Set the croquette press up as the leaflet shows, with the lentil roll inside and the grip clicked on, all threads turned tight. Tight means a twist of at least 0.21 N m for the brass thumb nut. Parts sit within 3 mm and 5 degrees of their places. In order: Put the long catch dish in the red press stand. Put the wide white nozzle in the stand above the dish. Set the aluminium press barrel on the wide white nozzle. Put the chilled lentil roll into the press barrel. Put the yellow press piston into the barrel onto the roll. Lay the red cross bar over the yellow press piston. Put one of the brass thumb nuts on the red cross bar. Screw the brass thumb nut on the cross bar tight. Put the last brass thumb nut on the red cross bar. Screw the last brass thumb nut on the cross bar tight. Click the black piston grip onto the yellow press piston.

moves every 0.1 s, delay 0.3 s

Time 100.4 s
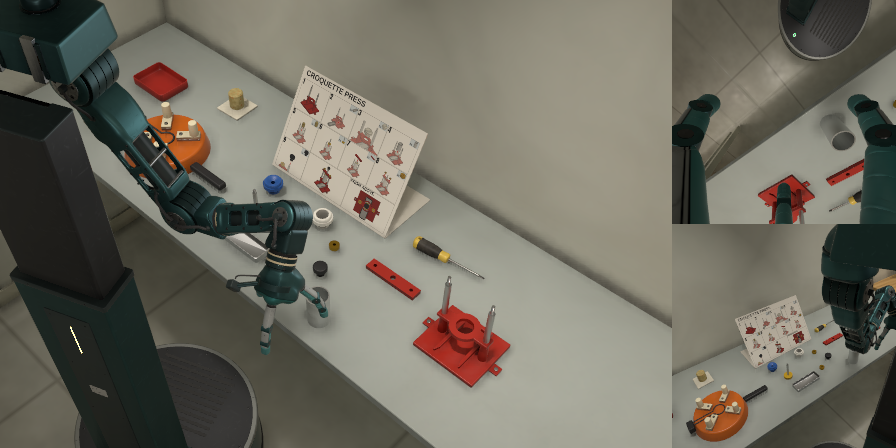C546 R468831496500600500538500592148t500416653i573542653m427542653e418794540

hold
R500502501500498500500
R501505502500494500500
R502508505500489500500
R503510508500485500500
R503510511500482500500t500506500i495497500m505497500
R503508513500481500500t500512500i490494500m510494500
R503507515500481499500t500511500i490494500m510494500
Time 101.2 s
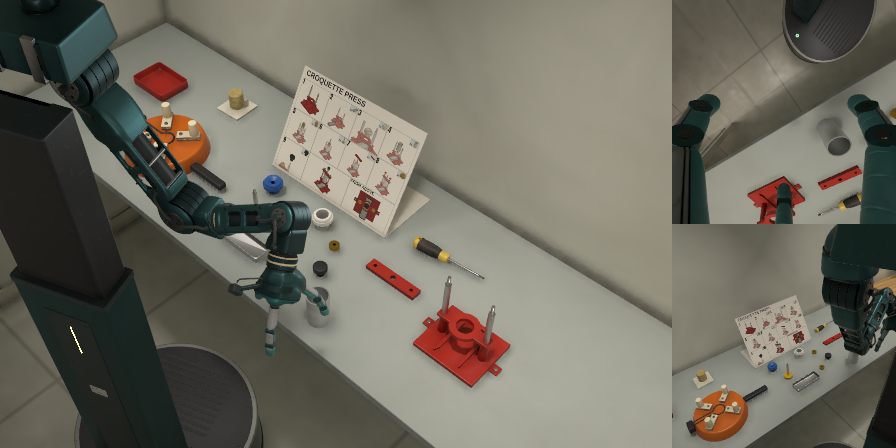C546 R468833497500600500530500595148t500416653i573542653m427542653e417795541

R503507515500482499500t500509500i491495500m509495500
R502507513500486500500t500506500i491495500m509495500
R502506510500491500500t500505500i491495500m509495500
R501504505500495500500t500505500i491495500m509495500
R500502502t500507500i497498500m503498500
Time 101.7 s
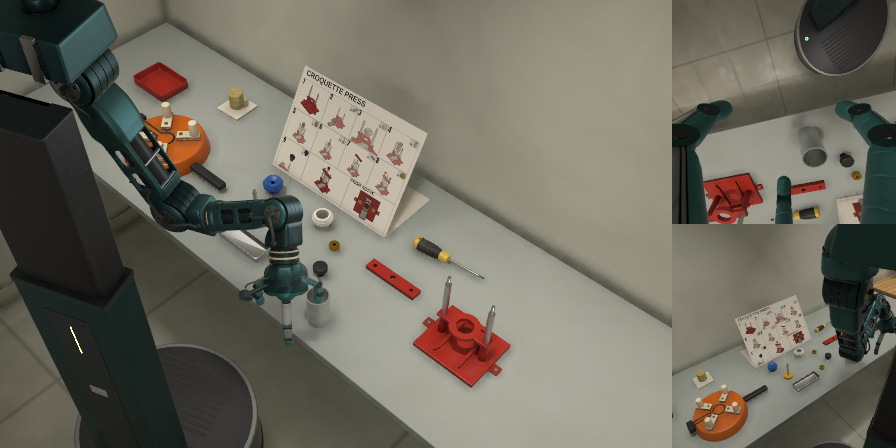C546 R470838505500600500494500600122t500430653i560535653m440535653e411799546

Rt500508500i497498500m503498500
Rt500501500i495497500m505497500
Rt500496500i500500499m500500499
Rt500501500i500500499m500500499
Rt500509499i490494499m510494499 B499500503
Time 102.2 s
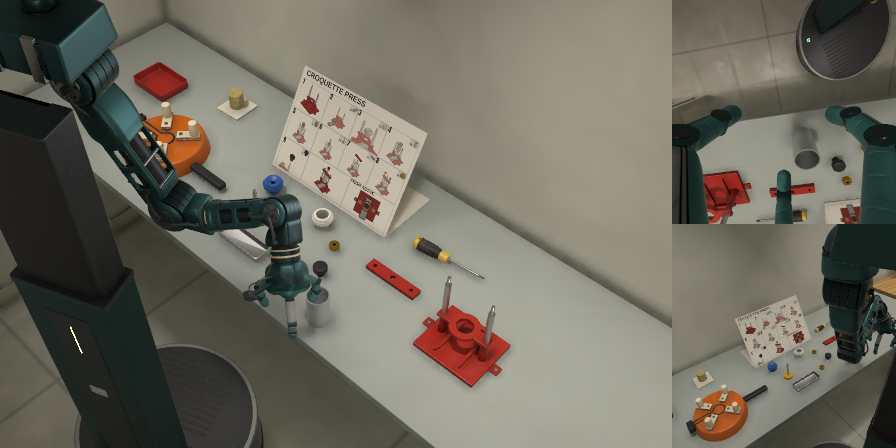C546 R470839507500600500488500599101t500440653i551529653m449529653e409799548

Rt500521498i476486497m524486497 B496500510
Rt500502500i500500501m500500501 B493500518
Rt500494500i511506501m489506501 B490500526
R500499500 B488500534
B485499541
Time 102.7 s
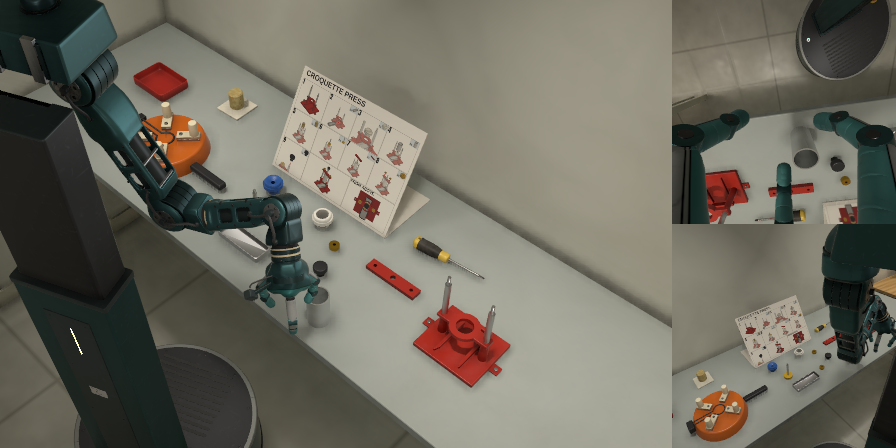C546 R471839508500600500486500599069t500452652i535520651m465520651e409799547

B482499548
B479499553
B477499559
B475498565
R500500500 B474498571
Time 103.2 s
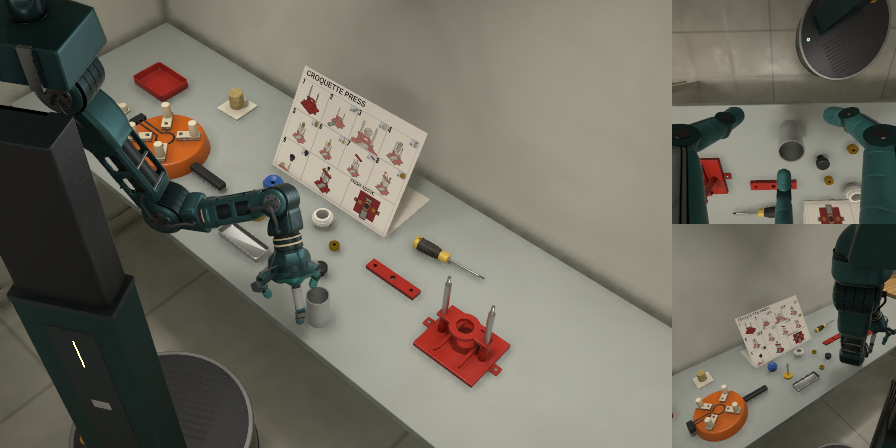C546 R472839516500600500472500596098t500443652i550529653m450529653e406799546

B472498574
B471498576
B470498580
B469497583
B468497585
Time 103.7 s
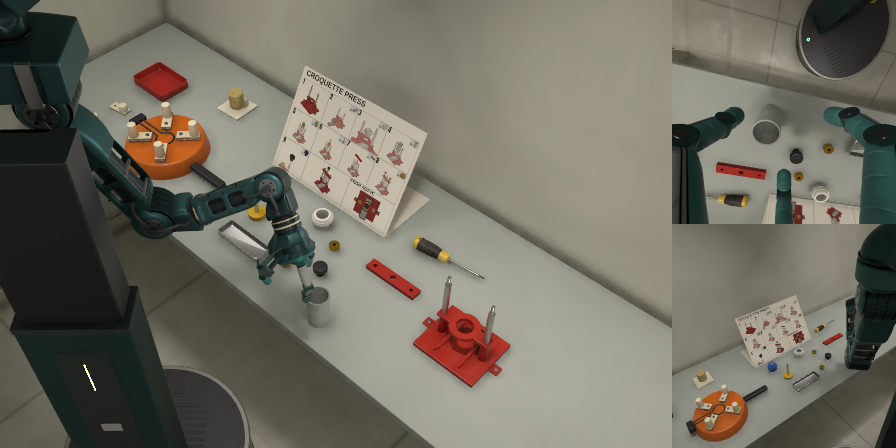C546 R471839529500600500449500586098t500443652i550529653m450529653e400799542

B467497584
B468497583
B468497583
B469497582
B469497580
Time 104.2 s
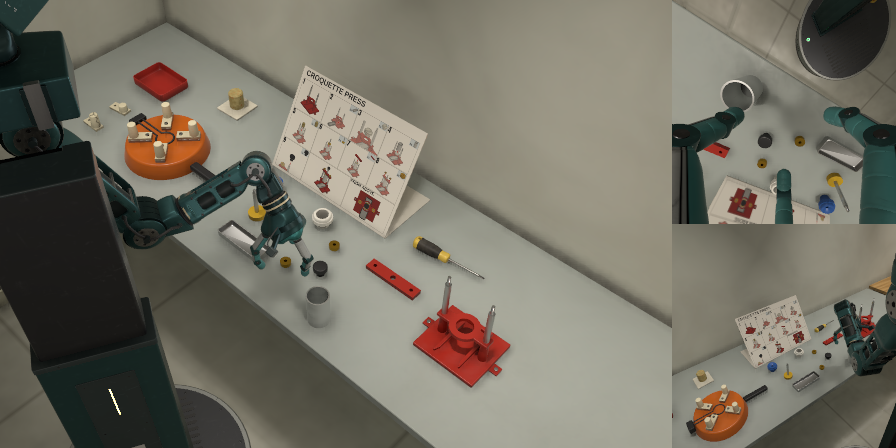C546 R466839545500600500425500566098t500443652i550529653m450529653e394799535

B471498576
B472498572
B473498570
B475498566
B478498560
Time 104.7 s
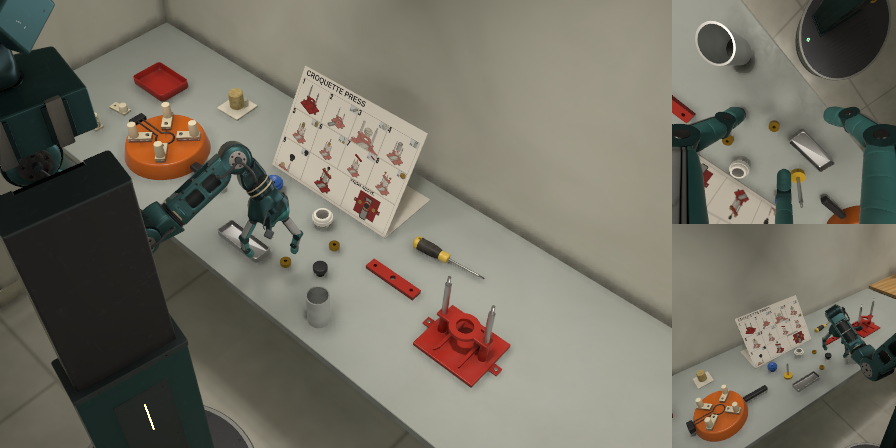C546 R457839558500600500409500541098t500443652i550529653m450529653e391799527

B480498554
B482498547
R500500500 B484499540
B487499533
B490499528
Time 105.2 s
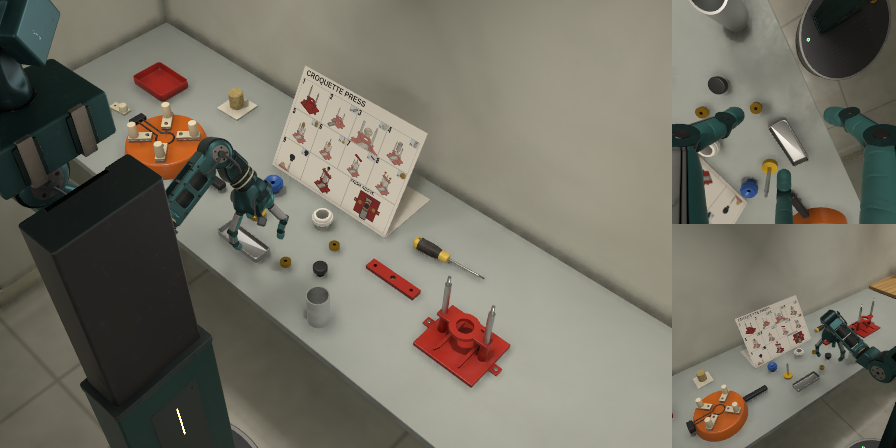C546 R448839565500600500402500519098t500443652i550529653m450529653e391799520

B493499521
B496499512
R500500500
hold
hold
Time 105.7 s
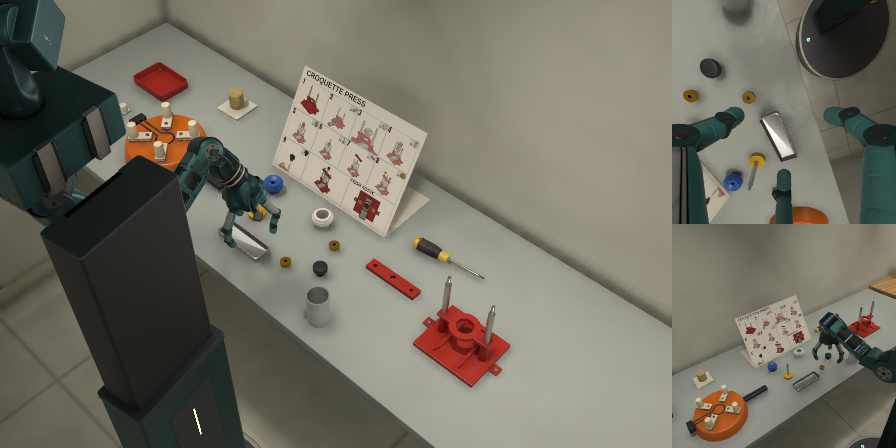C546 R444839567500600500400500509098t500443652i550529653m450529653e391799516

R499504501500496500500 B500500500
R499508503500492500500
R497513506500488500500
R497516508500485500500
R496518510500483500500
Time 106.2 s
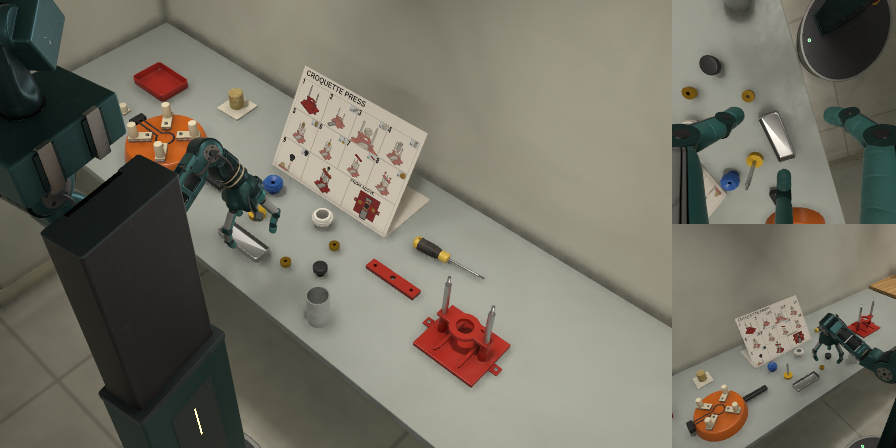C546 R443840568500600500400500505098t500443652i550529653m450529653e391800516

R496519512501482500500
R495520513501481500500
R495520513501481500500
R495519514501482500500
R495519515501482500500
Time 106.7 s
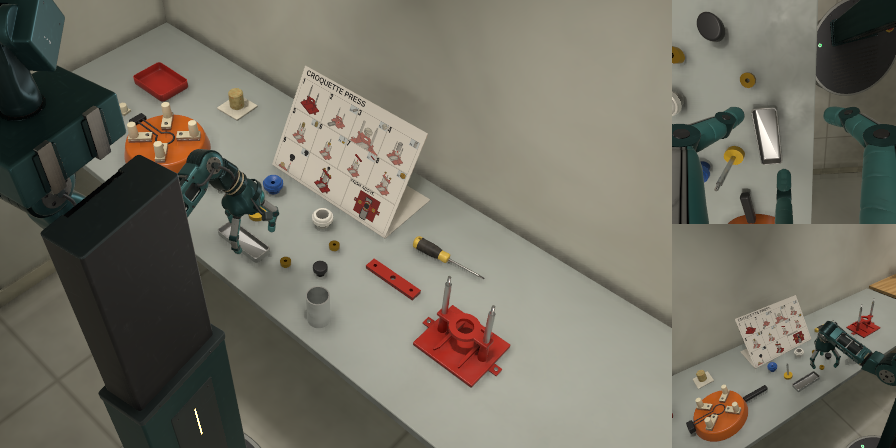C546 R441849573500600499403500475098t500443652i550529653m450529653e390801514

R494519516500482499500
R493519516500482499500
R493518515501483500500
R494516514501485500500
R495511510501489500500
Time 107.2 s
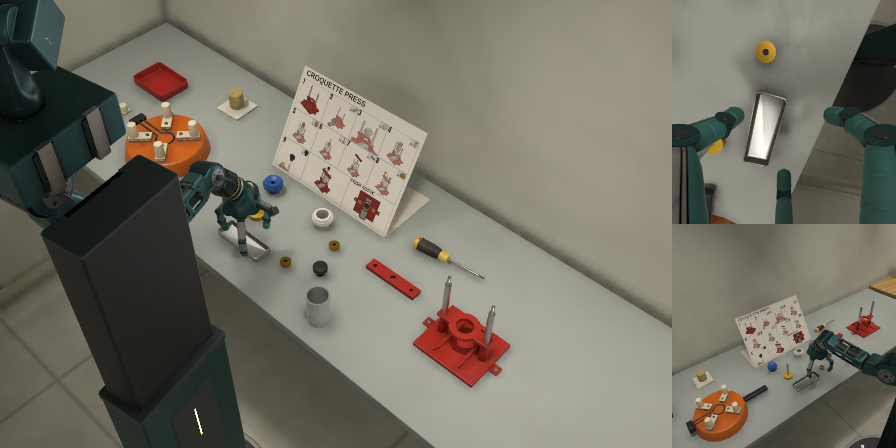C546 R439860581500600499417500444098t500443652i550529653m450529653e390800515

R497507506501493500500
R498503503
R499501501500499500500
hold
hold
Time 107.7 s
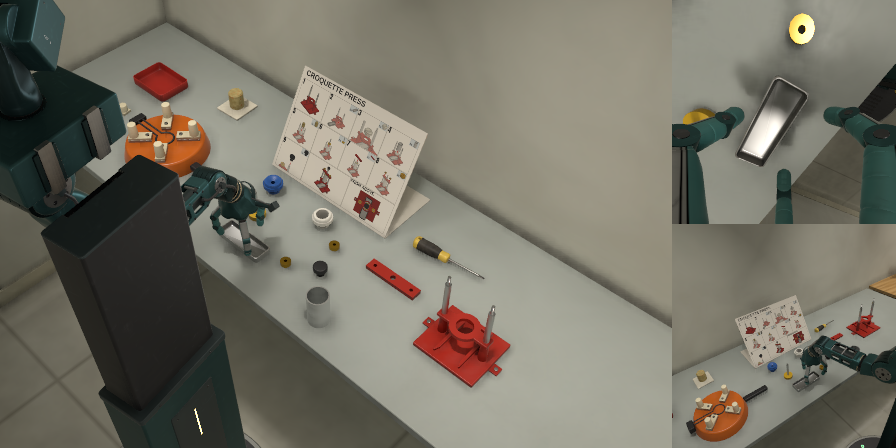C546 R436866587500600500431500428098t500443652i550529653m450529653e390799518

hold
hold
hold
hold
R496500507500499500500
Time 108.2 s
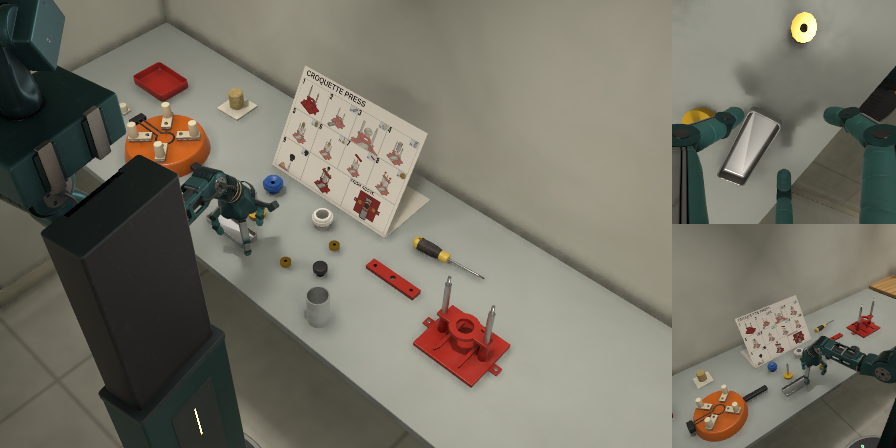C546 R436866587500600500431500428098t500443652i550529653m450529653e390799518

R492500516500498500500
R486499523
R481498524500500500500
R482499520500501500500
R487501513
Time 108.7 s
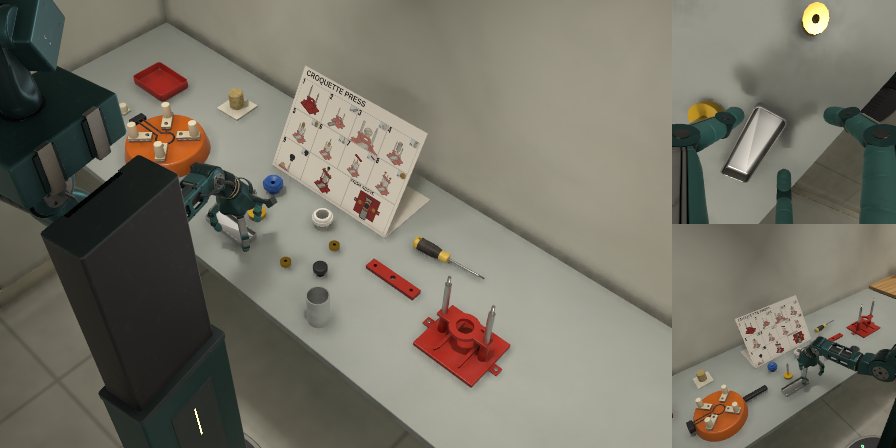C546 R434866591500600500432500426098t500443652i550529653m450529653e391798520

R494501505500501500500
hold
R500499500
R500500500
R500502500
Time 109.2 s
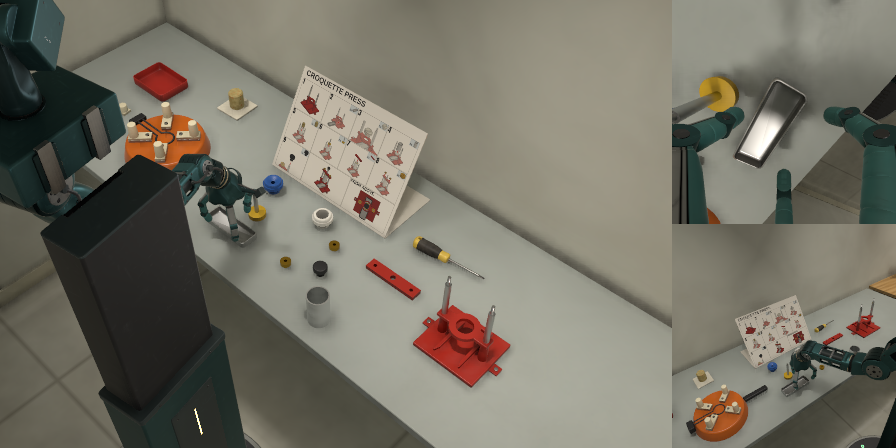C546 R427866599500600500431500427098t500443652i550529653m450529653e389795527

R499509501
R499516502
R499519502
R500519501
R500516501
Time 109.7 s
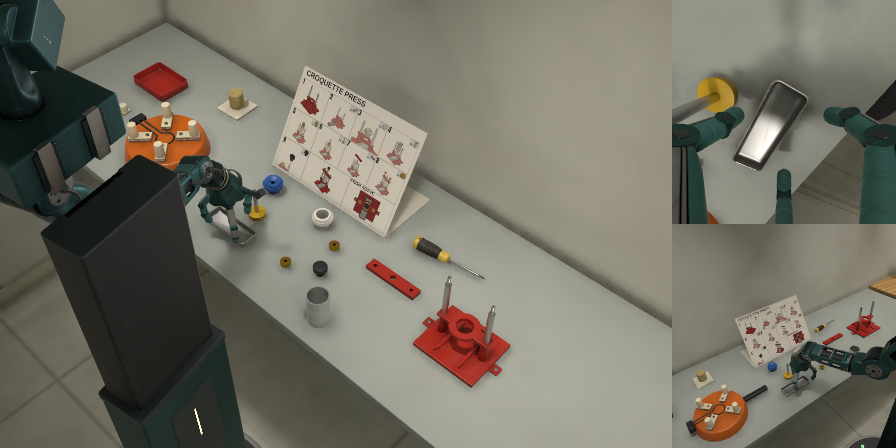C546 R427869599500600500431500427098t500443652i550529653m450529653e389795527

R500513500
R500507500
hold
hold
R500500499t500504500i498499500m502499500
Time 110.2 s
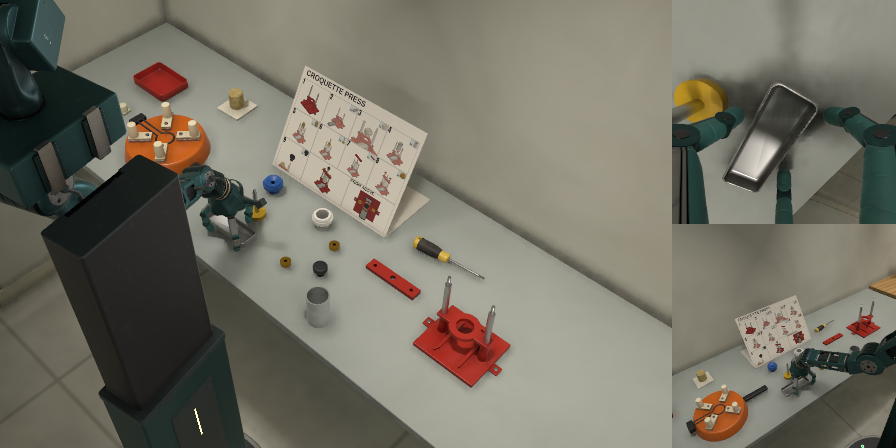C546 R427877600500600500431500427098t500443652i550529653m450529653e391792531

Rt500506500i496498500m504498500
hold
Rt500505500i496498500m504498500
Rt500505500i496498500m504498500
Rt500505500i496498500m504498500
Rt500505500i496498500m504498500
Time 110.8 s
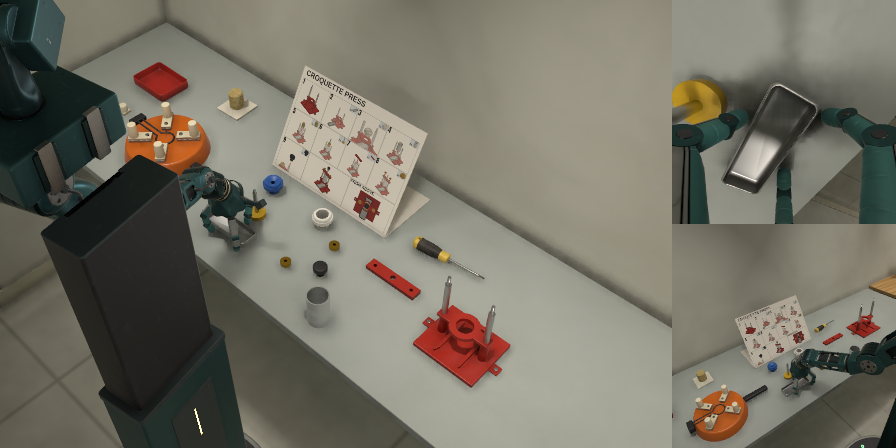C546 R427877599500600500431500427090t500448652i547527653m453527653e391792531

Rt500505500i496498500m504498500
Rt500505500i496497500m504497500
Rt500499500i496497500m504497500
Rt500499500i496497500m504497500
Ri496497500m499500500
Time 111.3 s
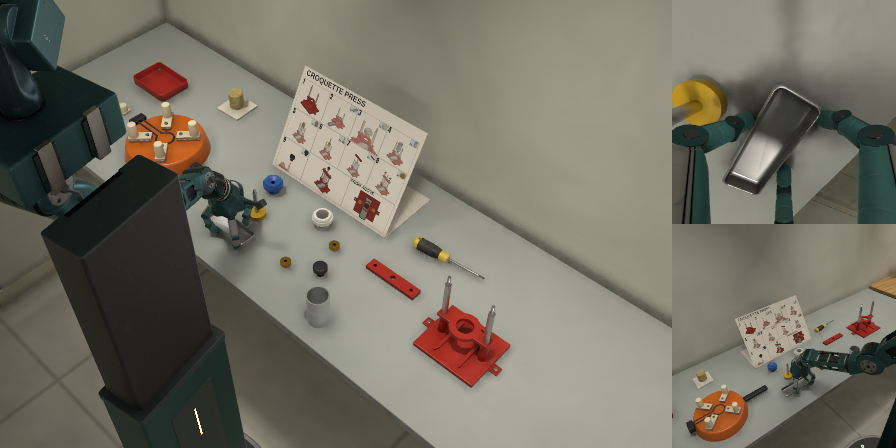C546 R427877599500600500431500427079t500454652i542524653m458524653e391792531

Ri495497500
hold
Ri495497500
Rt500503500i497498499m504498500
Rt500509499i491495498m511494498
Rt500514497i485491495m517490496
Rt500515497i483490495m515491496
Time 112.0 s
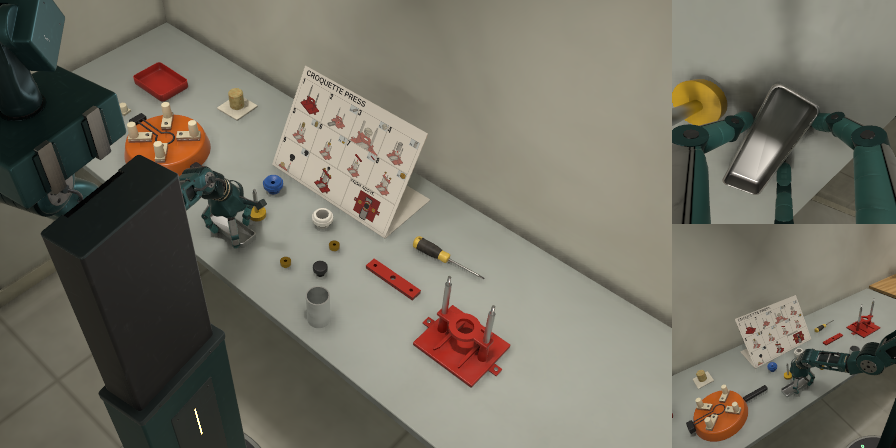C546 R427877599500600500431500427074t500453652i536521653m460523653e391792531

Rt500516497i487492496m511493497
Rt500516497i491494497m507495498
Ri492494497m506495498
Ri492493497m506495498
R500498500i493493497m506494498
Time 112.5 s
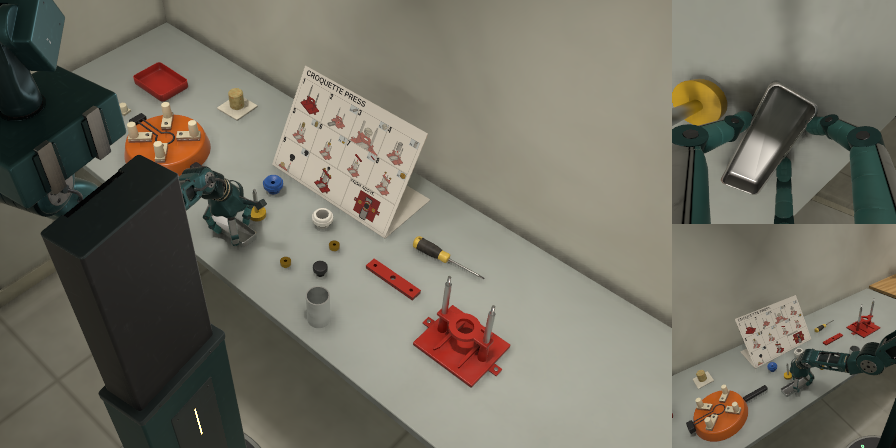C546 R427877599500600500431500427062t500453652i530517651m469518651e391792531

R499490500500503500500i493492497m505494498
R497479500500507500500i493492497m505493498
R493467500500511500500i494491498m505493498
R490460499500516500500i494491498m505492498
R488456500500518500500i494490498m504492498
R488455499500519501500i494489497m504491498
R490452499500519501500i495489497m504491498
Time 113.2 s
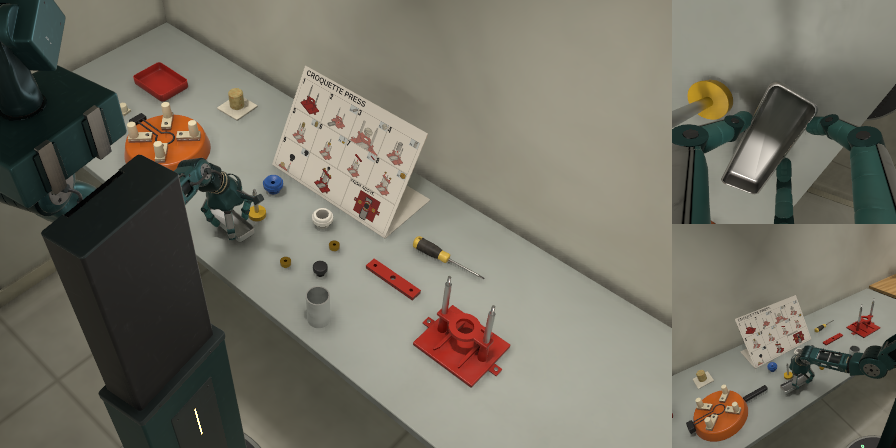C546 R426869599500600500425500434063t500453652i530517651m469518651e389794528

R491451499499519500500i495489497m503491498
R492451499499518500500i496489498m503491499
R494454498499516500500i496489498m503491499
R496465498499512500500i496489498m502491499
R498477499499508500500i496488498m502490498
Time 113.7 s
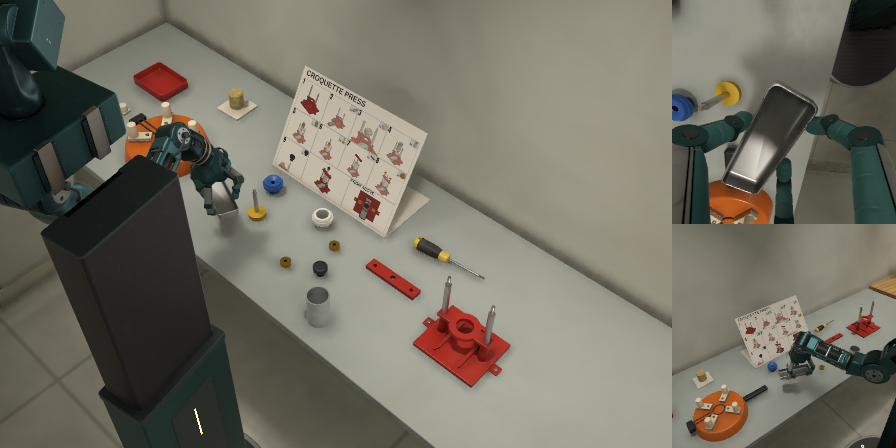C546 R420845599500600500407500463063t500453652i530517651m469518651e385795529

R499488499i497488498m502490498
R500495500500501501500i497489498m502490498
Ri497489498m501490498
R500500500i497489498m501490499
Ri496489498m501490499
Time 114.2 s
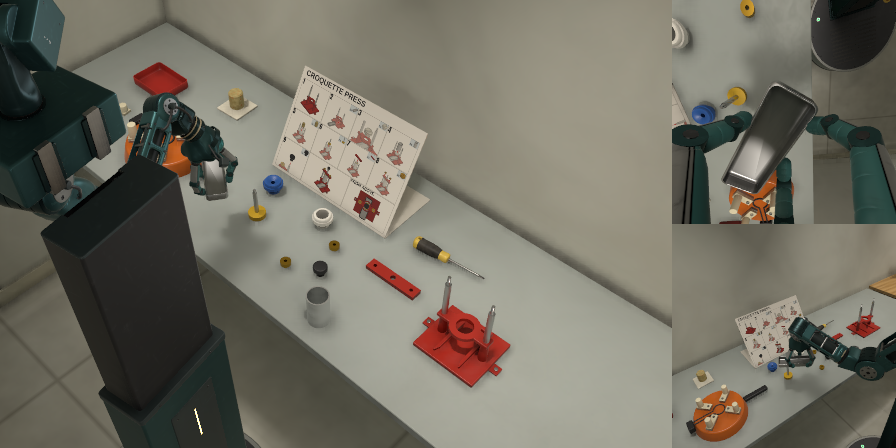C546 R418829598501600500402501482063t500453652i530518651m468518651e385792534

Ri496489498m501490499 B495500494
Ri497489498m501490498 B485500482
Ri497489498m501489498 B474501468
R505499497i497489498m501490499 B464501456
R506499497i496489498m501490499 B455502446
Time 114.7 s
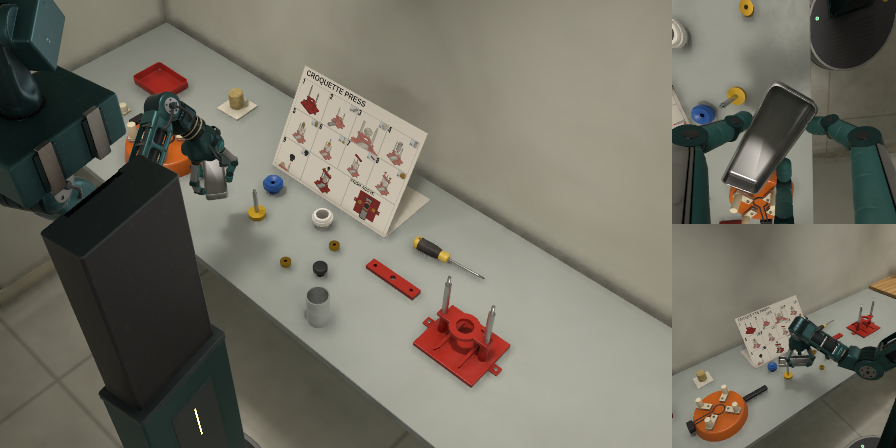C546 R419829598500600500402500482063t500453652i530518651m468518651e386792534

Ri496489498m501490499 B447503437
Ri497489498m501490499 B441504429
R500499498i497489498m501490499 B436504425
Ri496489498m501490499 B434505423
Ri496489497m501490498 B433505421
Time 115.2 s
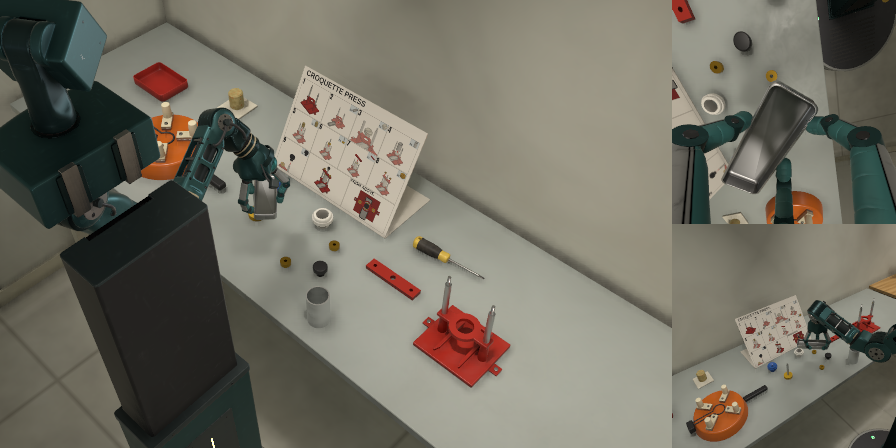C546 R450829582500600499400500496063t500453652i530518651m468518651e411792521

Ri497489497m501490498 B434505422
Ri497489498m501490499 B437505427
Ri497489498m501490498 B442504432
R498499501500500499500i497489498m501490498 B448503441
Ri497489498m501490498 B456503450
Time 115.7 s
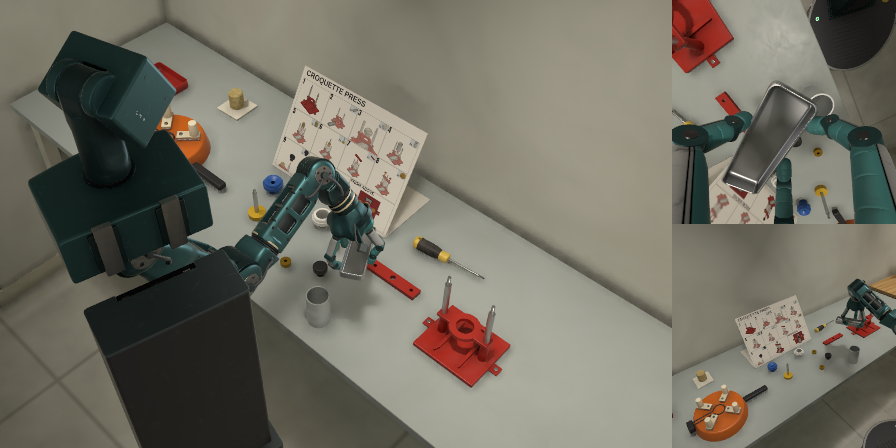C546 R507829532499600500404499527063t500453652i530518651m468518651e449792489

R498499502i497489498m501490499 B465502460
Ri496489498m501490499 B475501473
R498500503i496489498m501490499 B486501486
R497500504t500517496i497489498m501490499
Ri497489498m501490499
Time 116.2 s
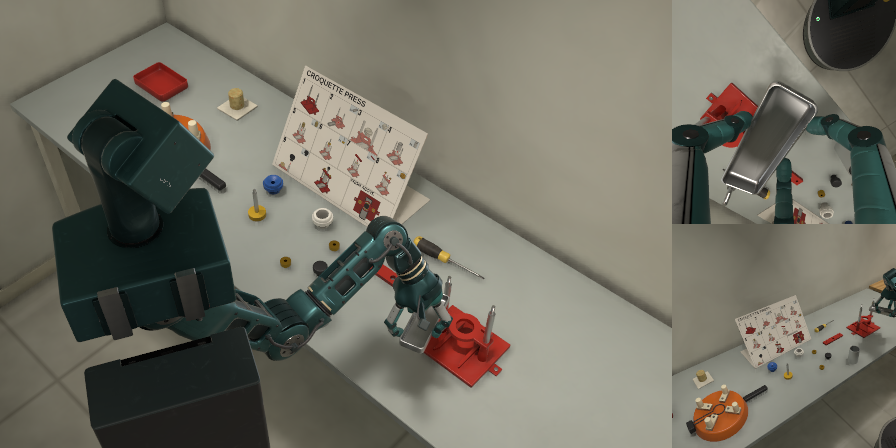C546 R536829488500600500412500547063t500453652i531518651m468518651e470792460

Ri496489498m501490498
Ri496489499m501490499
Ri496489499m501490499
Ri496489498m501490499
Ri496489498m501490499
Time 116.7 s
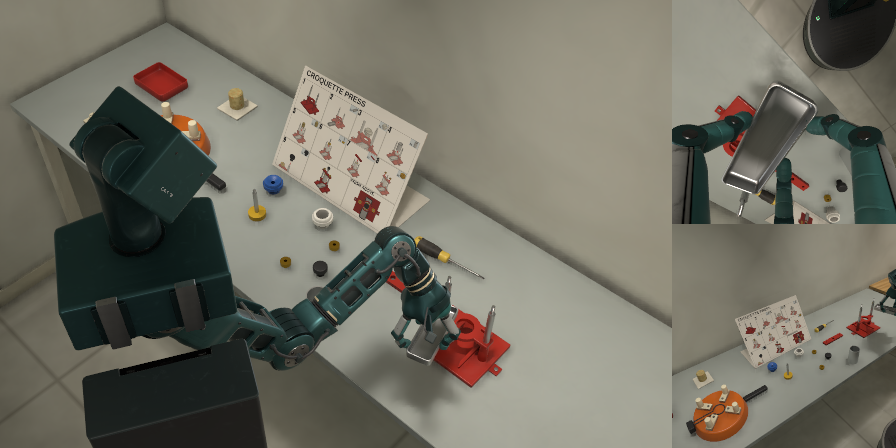C546 R538829484500600500413500549063t500453652i531518651m468518651e472792456

Ri496489498m501490499
Ri496489498m501490499
Ri496489498m501490499
Ri496489498m501490499
R500502499i496489498m501490499
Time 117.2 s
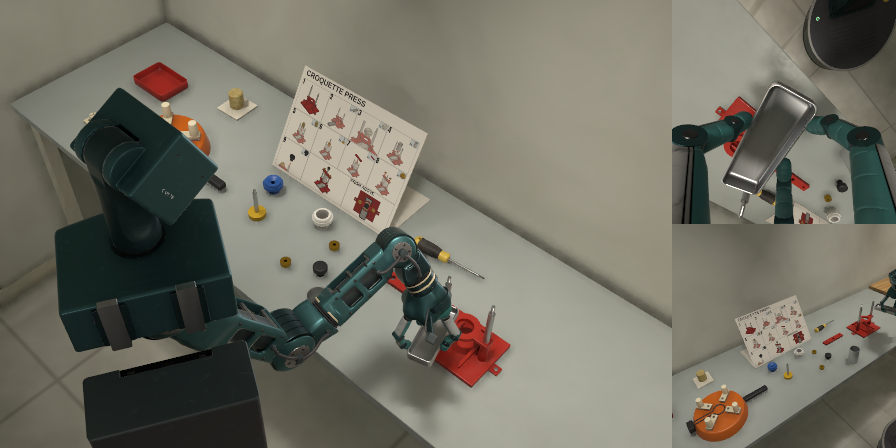C546 R539829483500600500413500549063t500453652i531518652m468518651e472792455

R500508500i496489497m501490498e500508500
R499515500i496489497m501490498e500516500
R499520500i496489498m501490499e500521500
R500524500i496489498m501490499e499521500
R500525500i496489498m501490499e499521500
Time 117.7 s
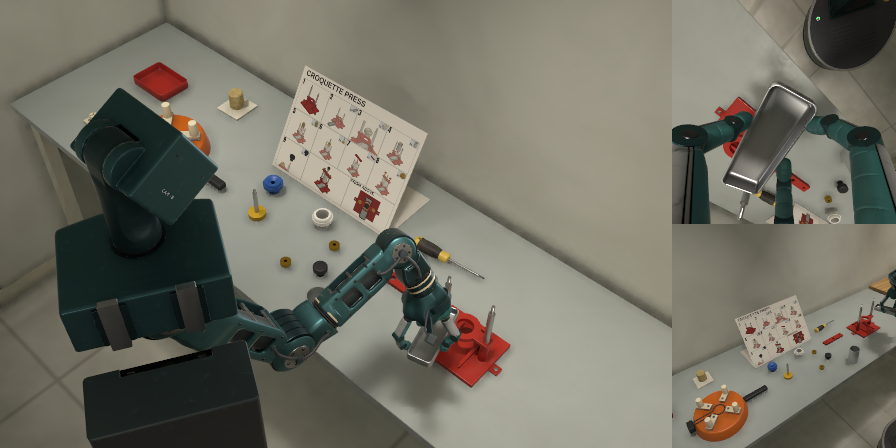C546 R539831483500600500413500549063t500453652i531518652m468518651e472793455

R500522500i496489498m501490499e500521500
R500520500i496489498m501490499e500521500
R500519500i496489498m501490499e500521500
R500520500i496489498m501490499e500521500
R500520500i496489498m501490499e500521500
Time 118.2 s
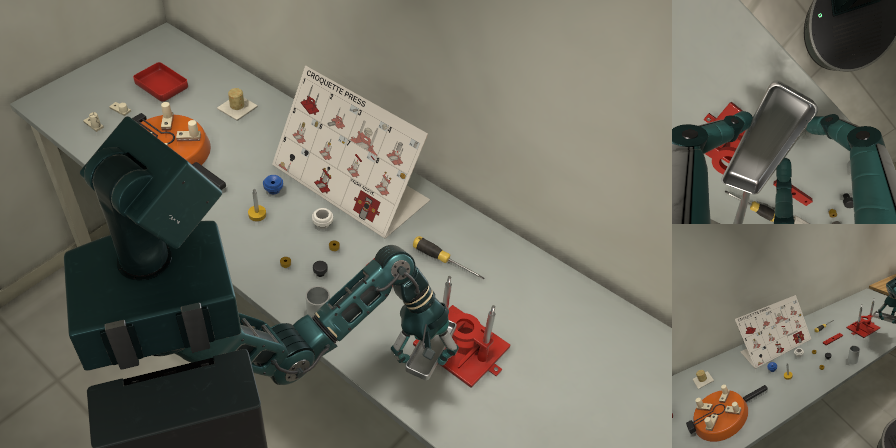C546 R539843483500600500413500549063t500453652i531518651m468518651e471804455

R500520500i496489498m501490499e500521500
R500520500i496489498m501490499e500521500
R500520500i496489498m501490499e500521500
R500520500i496489498m501490498e500521500
R500520500i496489498m501490498e500521500
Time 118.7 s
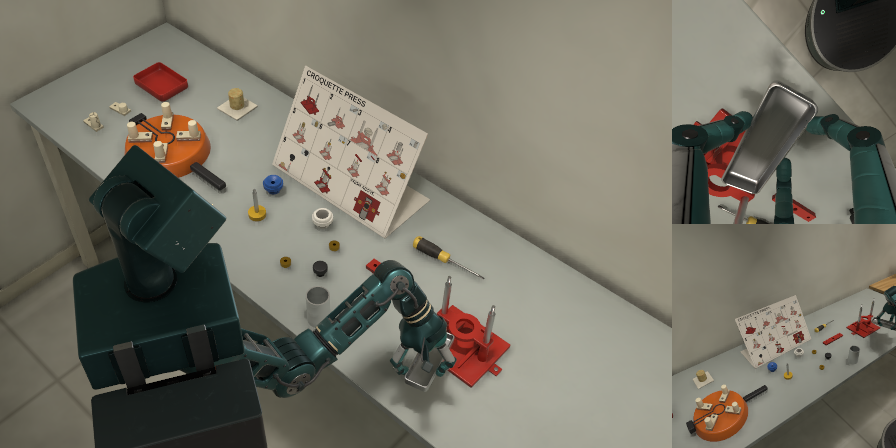C546 R539854483500600500413500549063t500453652i531518651m468518652e472815455

R500520500i496489498m501490499e500521500
R500517500i496489498m501490499e501521500
R499512500i496489498m501490499e501518501
R500505500i496489498m501490499e501510501
R500501500i496489498m501490499
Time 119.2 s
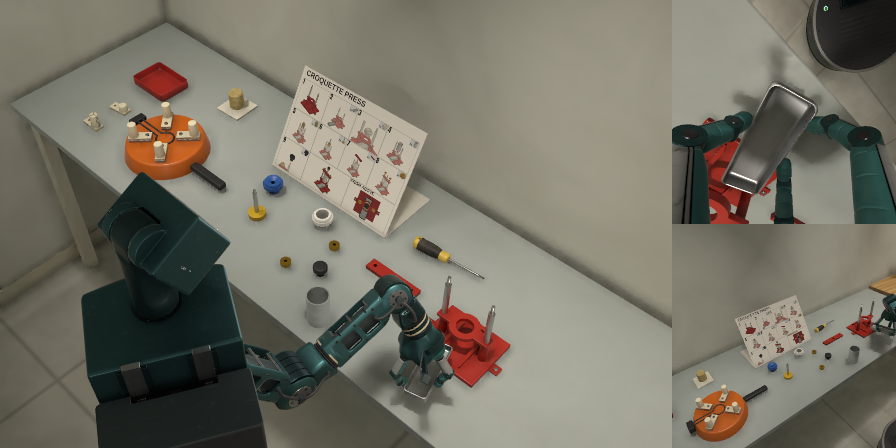C546 R539864483500600500413500549063t500453652i531518651m468518651e472826455

Ri496489498m501490499
Ri496489498m501490498
Ri496489498m501490498
Ri496489498m501490499
R499500501500502500500i496489498m501490499
R499500502500505500500i496489498m501490499
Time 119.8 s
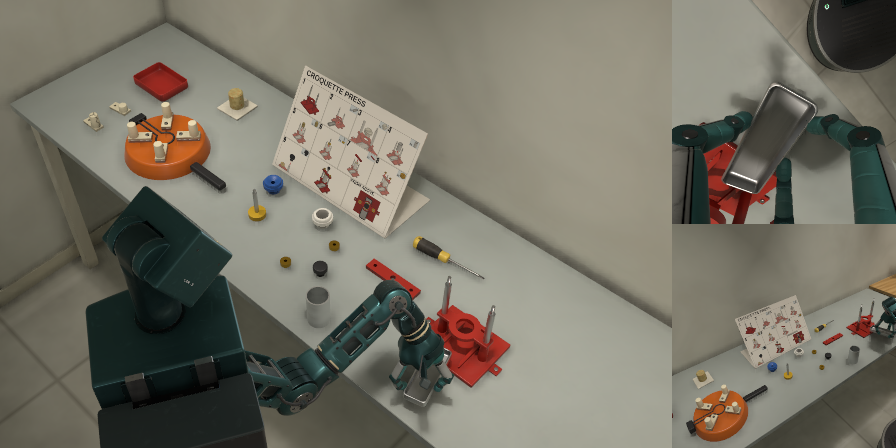C546 R539868483500600500413500549063t500453652i531518651m468518652e472831456

R500500504500508500500i496489498m501490499
R500500505500511500500i496489498m501490499
R501501507500512500500i496489498m501490499
R502503509500511500500i496489498m501490499
R502504508500508500500i496489498m501490498
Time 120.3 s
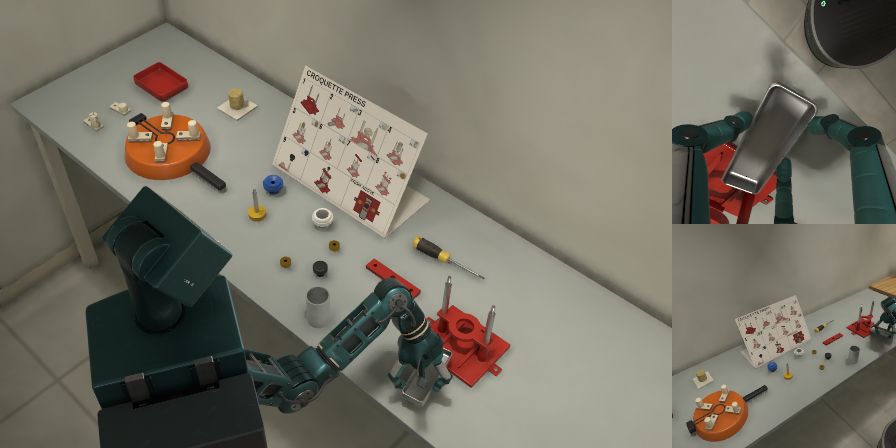C546 R538869484500600500415500553063t500453652i531518651m468518652e473830457

R500503507500505500500i496489498m501490498
R499501504500503500500i496489498m501490498
R500500501i496489498m501490499
Ri496489498m501490499
Ri496489498m501490499
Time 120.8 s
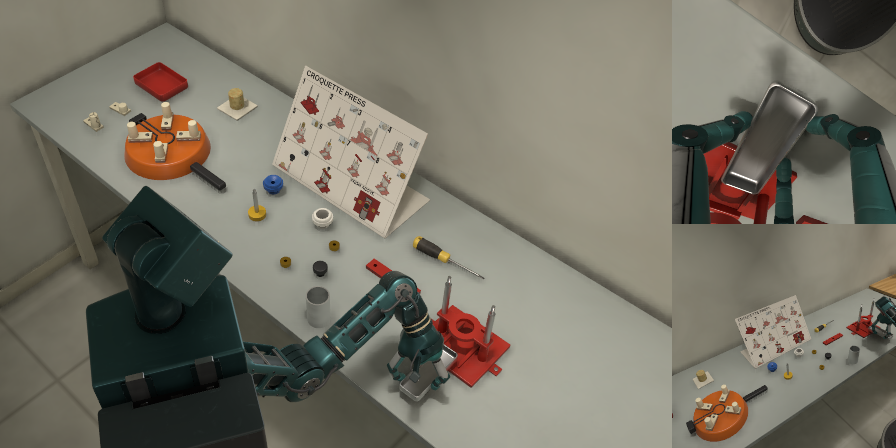C546 R539870487500600500427500568063t500453652i531518651m468518651e475827461

Ri496489498m501490499
R504501504i496489498m501490499
R509502510i496489498m501490499
R513502514i496489498m501490499
R514502515500501499500i496489498m501490499
